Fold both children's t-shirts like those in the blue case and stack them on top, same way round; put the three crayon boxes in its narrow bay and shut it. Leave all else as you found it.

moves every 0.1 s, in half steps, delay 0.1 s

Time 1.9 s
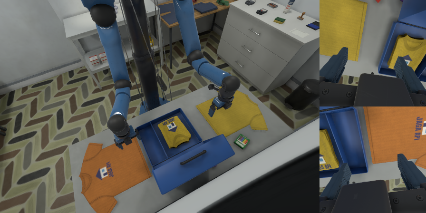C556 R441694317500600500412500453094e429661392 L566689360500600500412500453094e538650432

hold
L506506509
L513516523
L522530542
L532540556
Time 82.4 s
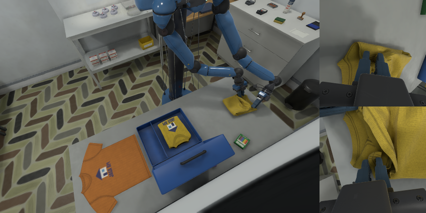C556 R648756435537589475411526462014e548696465 L662757406452575454430436469014e634690486

R533496512 L530496516492494497500
R531490511 L530490516495494497500
R528482512500500500506 L526484515497496498506
R519468508 L521470512
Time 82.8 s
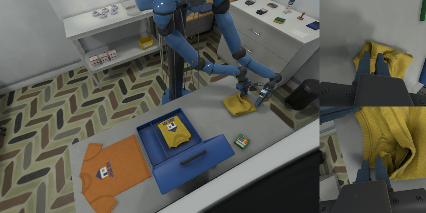C556 R655755438537590475411526462014e555690465 L669756410457573447430436469014e635692490

R507456504500500500516 L514456507500500500516
R489446498 L505446503500500500500
R474442492 L497442501
R464448485 L492446497
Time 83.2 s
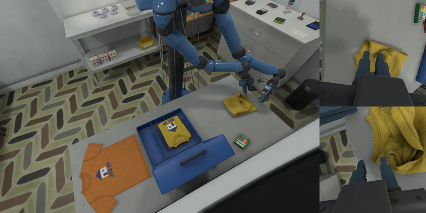C556 R656745438537590475411526462030e554691466 L672745412457573446430436469014e634694493

R460460485 L491458496
R473476489 L495478497
L498492499
hold
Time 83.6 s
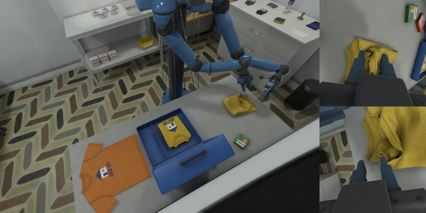C556 R649737436537589475411526462030e550695465 L671738411457573446430436469030e633694493

hold
L500500500
hold
hold
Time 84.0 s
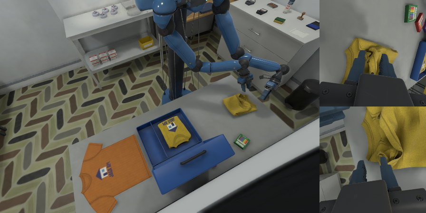C556 R650737436537590475411526462030e550694465 L671738411457573446430436469030e633694493

R487500498498496503500 L499500502499506497500
R475500495496490507503 L501500506500512493504
R460498492493484510500 L502500508499518487500
R449498490494478513505 L502502508498522484507
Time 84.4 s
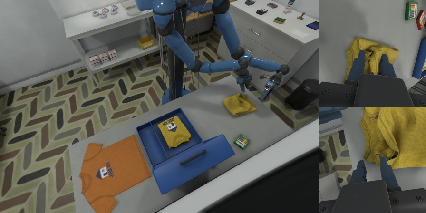C556 R646737435535590475412522457030e547697465 L671738412457574449426439474030e634693492

R445498489493478514500 L499502509498526484500
R443500491493478514508 L499502509500526486506
R443500491492478516500 L500502510498526484500
R443498491490478515500 L500502510500526483503
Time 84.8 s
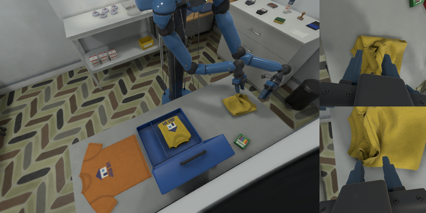C556 R635737433531592475419512443038e541700465 L671739414457578455416447488040e635692490

R443498491491478513500 L500502510500524483500
R441500491493478514504 L500502510498524484504
R441500491492478516500 L498504511500526486500
R442500492492478516500 L499502509498526484500
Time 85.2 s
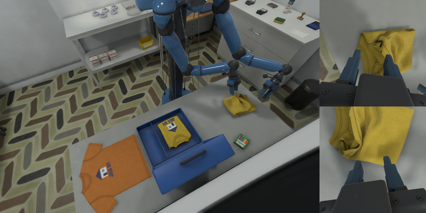C556 R623737431525593474429499429042e533704465 L671739416459583463410458505047e634692489

R442498492493478514500 L499502509498526484500
R441498491493478514505 L499504509500526483505
R441500491492478516500 L497504508500526483500
R440500493491478513500 L497504508498524484503
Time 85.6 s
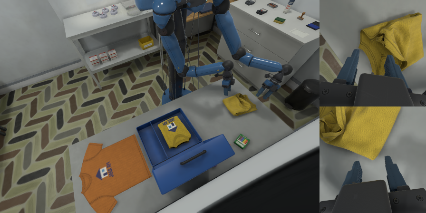C556 R610737429520594472443488419047e525708466 L671740418463588470408469524052e633692488

R441500494492476512500 L500504507498524484500
R441500494495474511500 L499504509500526486503
R441500494498474511500 L499502509501526484500
R440500496496474509503 L499504509501526484500
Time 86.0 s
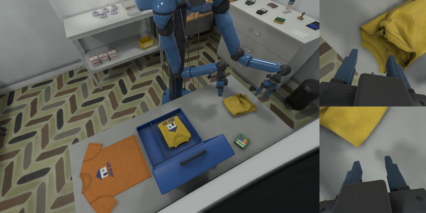C556 R597737427517594470461478411047e516711468 L671741419468592477411480542058e631693488

R440500496496474509500 L497506508502526487500
R439500497496476509504 L496508507503526488504
R439500497496476509500 L493510507505526486500
R439502497497474508500 L493510507505526486500
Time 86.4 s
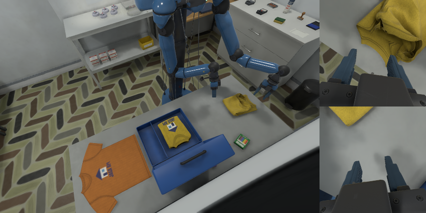C556 R582737426516594470483473405051e503713472 L670743421475596485421489561062e628694487

R438502499497474508500 L491510506505526486500
R438500499496474509500 L492510504503526485503
R438500499496474509500 L492512504502526487500
R437500501496474509504 L489514505503526488500
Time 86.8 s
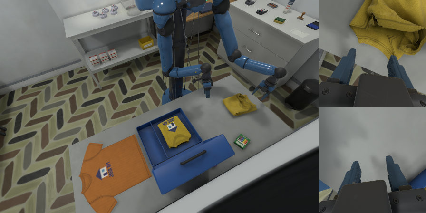C556 R570737425516594471502471404051e495713475 L668745422483598491432495573065e626695487

R435500499496474509500 L491514503505526486500
R435500499496474509500 L489514502503528485504
R437500501496474509500 L488516504503528485500
R438500502496476509500 L488516504503526488500
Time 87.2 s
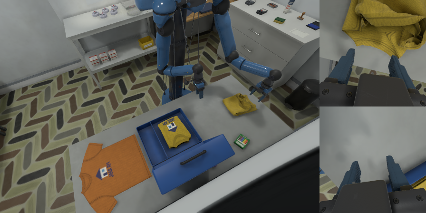C556 R555737425516595472524469408055e485712482 L666748423492600497449499586069e621698487

R448500501497480508500 L492510502502520489500
R464500500498486506500 L494508501503514492500
R481500499 L497506501
R494500501499498502500 L500502500500502500500
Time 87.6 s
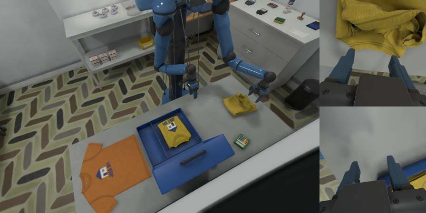C556 R544737425515595472539469414055e479711489 L664751424500600500463500593069e618699488

R500500500
hold
L499500502
L499510502
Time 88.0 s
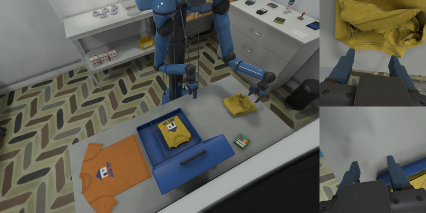C556 R543737425515595472540468414055e478710490 L664751424500600500464500593069e618700488

L500522500
L502534501
L501542503
L501538503
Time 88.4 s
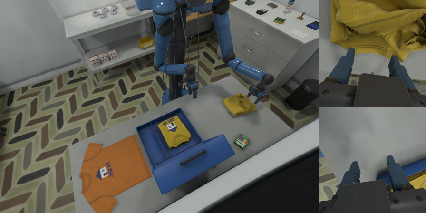C556 R543737425515595472540468414055e478710490 L664759424500600500464500593069e618700489

L501526503
L500512500
hold
L500500500
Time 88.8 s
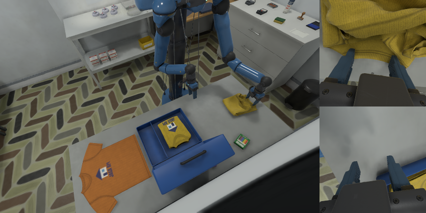C556 R543737425515595472540468414055e478710490 L664762424500600500464500593069e618700489

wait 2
L500502500
hold
L500504500
hold
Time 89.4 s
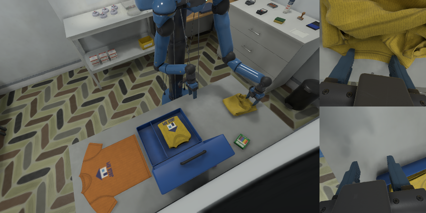C556 R543737425515595472540468414055e478710490 L664763424500600500464500593069e618700489

L499504502
hold
hold
L499504502501498498500
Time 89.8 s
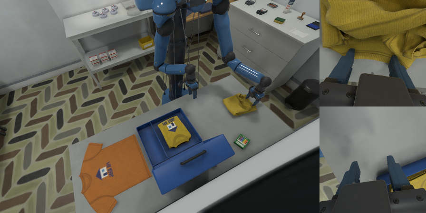C556 R543737425515595472540468414055e478710490 L664763424500600499464501593069e617700489

L496504507501492498500
L490504515502486501500
L482504519502476501500
L475504522500470500500
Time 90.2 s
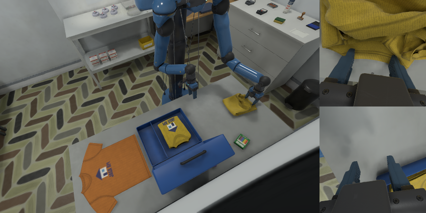C556 R543737425515595472540468414055e478710490 L663763426500600500456501590069e616701490

L470504523500468500500
L468504519502468501500
L465504515502468501500
L465504515502468501500
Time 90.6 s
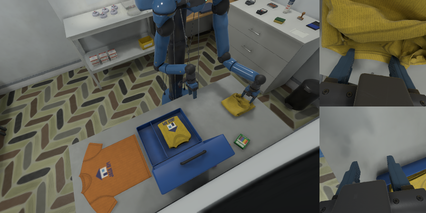C556 R543737425515595472540468414055e478710490 L656763430501600500434501575069e610705497

L467504514502470501500
L465506512500470500500
L463506511500470500500
L463504511502470501500
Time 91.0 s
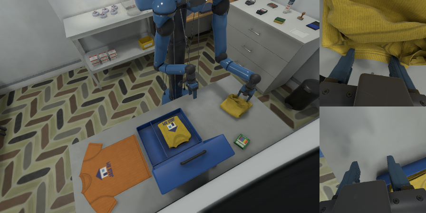C556 R543737425515595472540468414055e478710490 L648763432501600499419501558069e606708501

L463504511502472501500
L464506510500472500500
L466506511500472500500
L463504511502474501500
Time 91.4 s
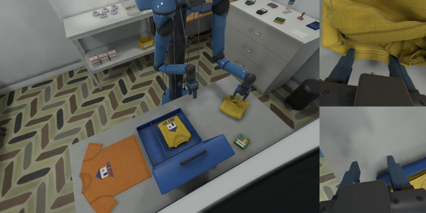C556 R543737425515595472540468414055e478710490 L642763434501600499409501542069e603709504

L463504511502474501500
L464504510500474500500
L464506510500476500500
L464504510502476501500
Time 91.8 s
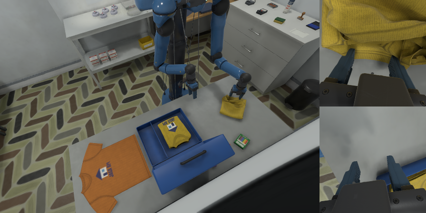C556 R543737425515595472540468414055e478710490 L634763436501600500403501523069e599711507

L464504510502476501500
L466504511500476500500
L465504512500478500500
L466504511500480500500
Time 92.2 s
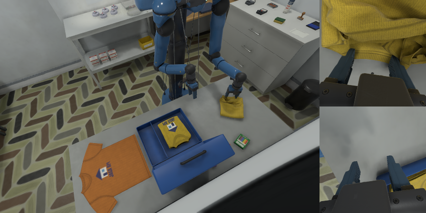C556 R543737425515595472540468414055e478710490 L627763438501600500400501506069e597712511

L478504507502488501500
hold
hold
hold
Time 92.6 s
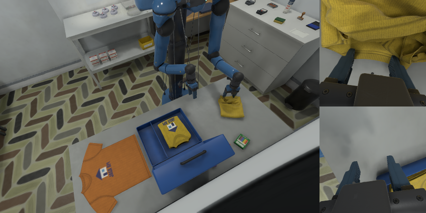C556 R543737425515595472540468414055e478710490 L624763439501600500400501498069e595712513

hold
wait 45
L492504504499496502500
L478504507499488502500
L469504510502484501500
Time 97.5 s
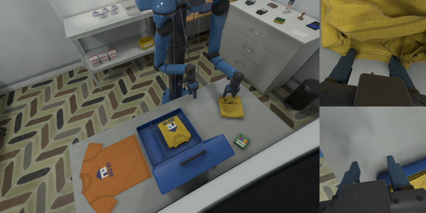C556 R543737425515595472540468414055e478710490 L623763439501600500400501497069e595712514

L465504512502482501500
L465504512501482503500
L465504512501482503500
L465504512502482501500
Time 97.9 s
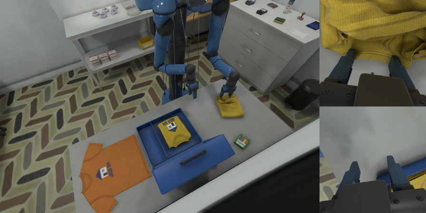C556 R543737425515595472540468414055e478710490 L616763441500600500401500484069e593713517

L465504515502484501500
L465504515499486502500
L465504515499486502500
L465504515502486501500
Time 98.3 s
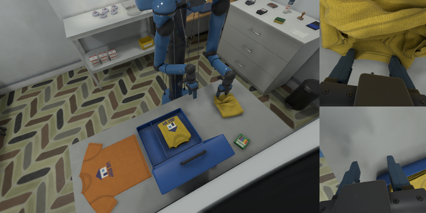C556 R543737425515595472540468414055e478710490 L609763443501600500404500472069e591713521

L465504515502488501500
L467504516501490503500
L467504516501490503500
L467504516501490503500
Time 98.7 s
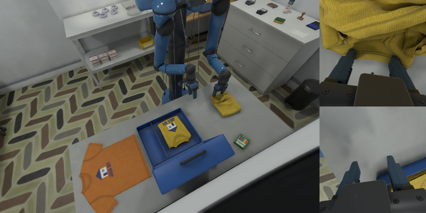C556 R543737425515595472540468414055e478710490 L602763446500600500407500464069e590713525

L468504519502492501500
L468504519502494501500
L468504519
L469504520499498502500
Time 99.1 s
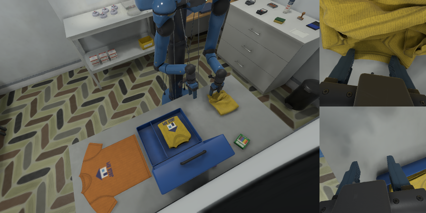C556 R543737425515595472540468414055e478710490 L595763450501600500409501458069e590713529

L470504523
L470504523
L470504523
L470504523
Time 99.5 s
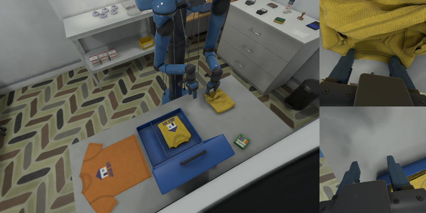C556 R543737425515595472540468414055e478710490 L589763454501600500410500457069e590713534

L472504524
L473504525
L473504525
L475504526
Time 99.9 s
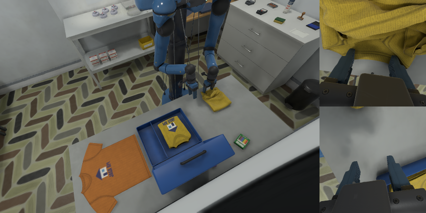C556 R543737425515595472540468414055e478710490 L582763459501600500410500457069e591713538

L475504526
L476504528
L477504530
L481504528
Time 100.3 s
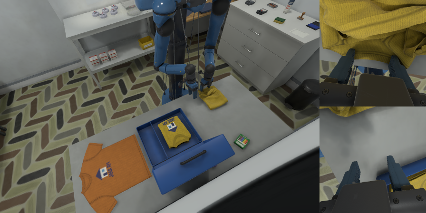C556 R543737425515595472540468414055e478710490 L577763464501600500410500457069e593712542

L485504522
L490504515
hold
hold
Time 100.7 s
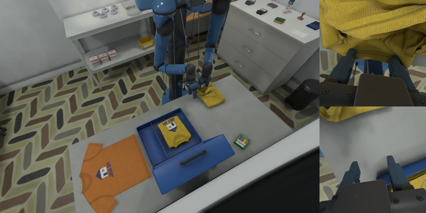C556 R543737425515595472540468414055e478710490 L574763469501600499410500457069e595711546

hold
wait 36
L500482500
L500462500502502501500
L502440494501506503500
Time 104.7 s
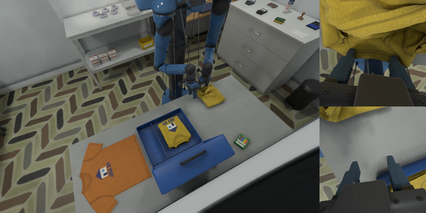C556 R543737425515595472540468414055e478711490 L574761469500600500410500457069e595711546

L507428483501506503507
L519444457502504501500
L530470434500502500510
L537488421
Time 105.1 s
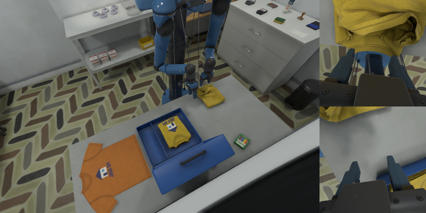C556 R543737425515595472540468414055e478711490 L577748462499600500408499461074e591713535

L534496424500500500503
L521498454
L507498486
hold
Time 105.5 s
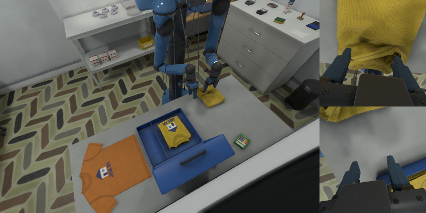C556 R544737425515595472540468414055e478710490 L583747450498600500408499461082e589713525

hold
hold
hold
L504506491500500500512
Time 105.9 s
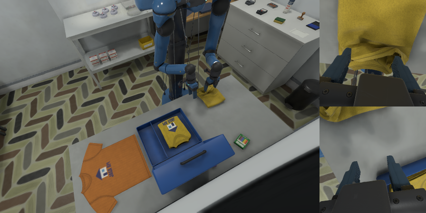C556 R543737425515595472540468414055e478710490 L583746450499600500408499461082e589713525

L508514481
L512520472
L516526465499500497500
L519528462
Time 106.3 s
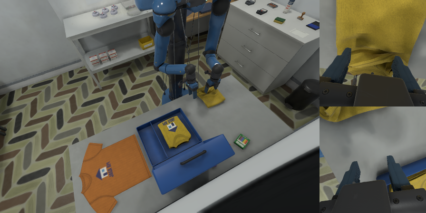C556 R543737425515595472540468414055e478710490 L585749446499600500408499461089e589713522

L517528461
L517528461
L519528462
L519526462
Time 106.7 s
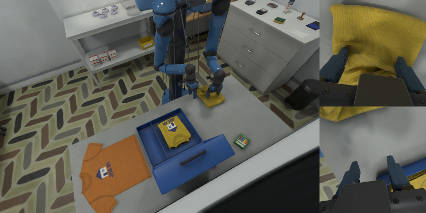C556 R543737425515595472540468414055e478710490 L589757436500600500408500461094e590712514

L517526464
L513522470
L510516478
L505514489
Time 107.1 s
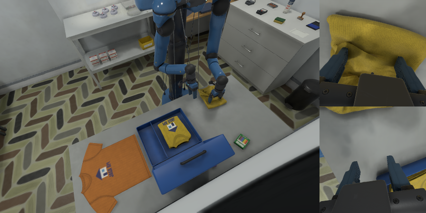C556 R543737425515595472540468414055e478710490 L593761429500600500408500461094e590711508

hold
L501512498499500502500
hold
L500512500
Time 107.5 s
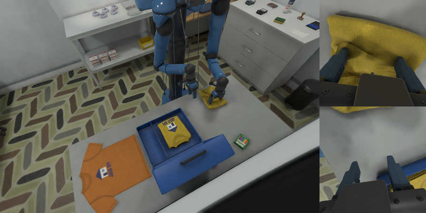C556 R543737425515595472540468414055e478710490 L593761428501600500408501460094e590711507

hold
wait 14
L500506500
L500504500
L500504500
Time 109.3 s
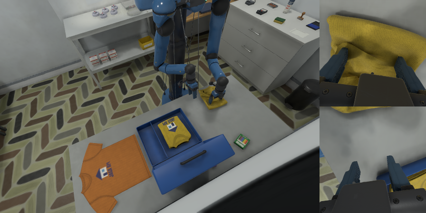C556 R543737425515595472540468414055e478710490 L593761428501600500408501460094e590711507

hold
L498504506
L495504511499498502500
L493504517
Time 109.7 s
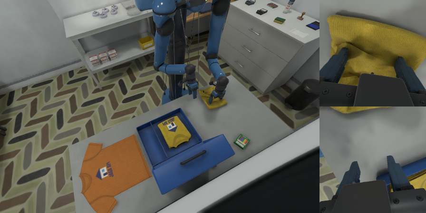C556 R543737425515595472540468414055e478711490 L593760429501600500408501460094e590711508

L490504522501498503500
L488506525501496503500
L489504527
L489504527501496503500
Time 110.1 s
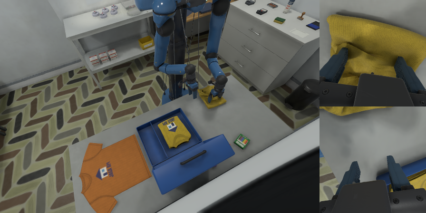C556 R543737425515595472540468414055e478710490 L591760432500600499409500458094e590712512

L489504524501496503500
L489504519
L493504517501498503500
hold
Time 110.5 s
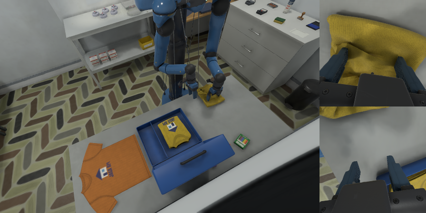C556 R543737425515595472540468414055e478710490 L589760436500600499410500457094e590713515

hold
L498504503
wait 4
L497504508
L494504513499498502500
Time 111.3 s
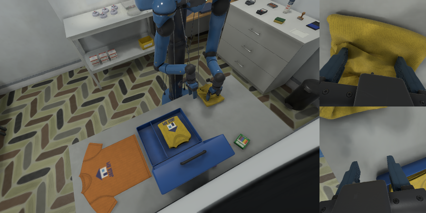C556 R543737425515595472540468414055e478710490 L589760437500600500410500456094e590713516

L492504519
L490504522502496501500
L488504525
L488504525
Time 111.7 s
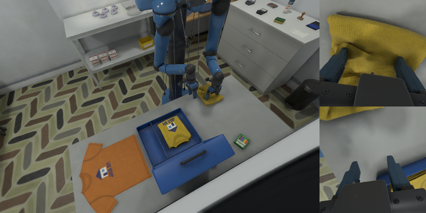C556 R543737425515595472540468414055e478710490 L587760440500600499411500455094e589713519

L489504524501496503500
L490504525
L491504520502498501500
L492502516
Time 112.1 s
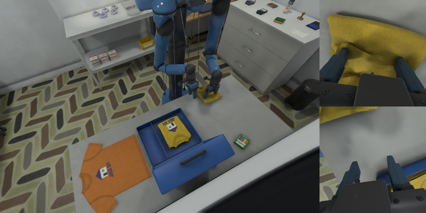C556 R543737425515595472540468414055e478710490 L585760445500600500412500453094e589713524

hold
L498504506
hold
hold
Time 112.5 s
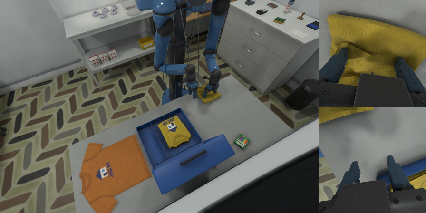C556 R543737425515595472540468414055e478710490 L584760446500600500412500453094e589713525

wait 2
R503500499 L501484503497502501496
R507500500501500498503 L501464503496508499490
R510498500 L500448500494516498500
R513498499498500499500 L501444498492522497489
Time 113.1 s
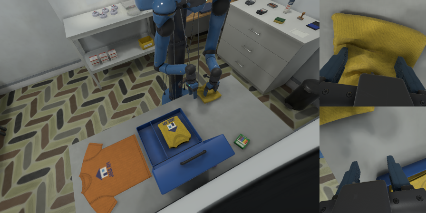C556 R545737425515595472540469414055e479711489 L584753446501600497409500459094e589713525

R514500497497498498500 L501458498492524494500
R514500497 L503478499496526492500
R516498498499500497500 L503486499497528493500
R516498498499500497500 L506488499496528492497
